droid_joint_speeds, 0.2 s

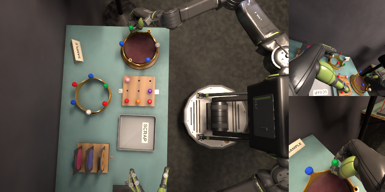R joints 82 63 -75 92 -134 66 -72, 633 -401 128, 53 30 -80, 49 -87 0, 8, tips 16 30 124, 16 62 125, 7 45 62, -10 43 55, -22 42 51. L joints 55 30 2 97 -104 83 -119, 549 192 324, 7 -95 -30, -100 -7 -1, 96, tips 15 12 123, 21 -106 124, 4 -106 125, -13 -107 122, -28 -104 102. Torso joints 359. Camera 568 6 1053, 0 -10 -100, -100 -1 0

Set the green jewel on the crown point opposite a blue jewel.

[-0.06, 0.00, -0.02, 0.00, -0.04, -0.05, 0.04, 1.00, 0.000, 0.000, 0.000, 0.000, 0.000, 0.000, 0.000, 0.000, 0.000, 0.000, 0.000, 0.000, 0.000, 0.000, 0.000, 0.00, 0.00, 0.00, 0.00, 0.00, 0.00, 0.00, 0.00, 0.000, 0.000, 0.000, 0.000, 0.000, 0.000, 0.000, 0.000, 0.000, 0.000, 0.000, 0.000, 0.000, 0.000, 0.000, 0.000]
